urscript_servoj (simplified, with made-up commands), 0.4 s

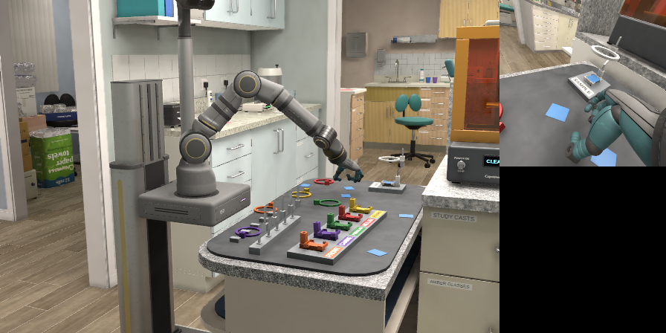R joints -32 34 -5 97 57 23 -34, 487 322 43, -24 35 -90, 92 39 -10, 26, tips 13 13 91, 13 66 92, 5 36 62. Torso joints 476. Base. Camera 970 -1558 481, -41 89 -19, 91 41 -1
servoj([-0.5633, 0.5924, -0.0911, 1.6950, 1.0015, 0.4022, -0.5860])
rq_move(172)
set_thumb([0.013, 0.013, 0.091])
set_index([0.013, 0.066, 0.092])
set_middle([0.005, 0.036, 0.062])
set_torso([0.476])
set_base([0.000, 0.000, 0.0000])

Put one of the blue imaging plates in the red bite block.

servoj([-0.4579, 0.7058, 0.1122, 1.5938, 1.1251, 0.3815, -0.8865])
set_thumb([0.013, 0.012, 0.091])
set_middle([0.005, 0.036, 0.063])
